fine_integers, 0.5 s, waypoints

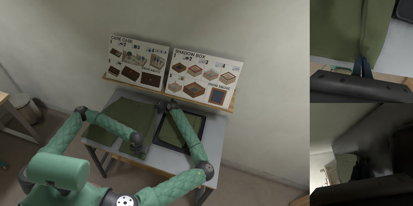R 910 -135 831, 25 70 -67, 3 -70 -72, 3. L 484 -155 820, 0 -5 -100, -2 -100 5, 5. Base. Camera -55 -432 2101, 61 20 -77, 31 -95 1
91019,-13482,83122,-23235,953,-3135,341,48377,-15496,82036,30885,-257,-54,476,0,0,0

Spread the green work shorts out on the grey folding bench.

90959,-12582,85018,-23879,346,-5035,37,49091,-14594,86374,31307,-256,11,625,11,0,-1
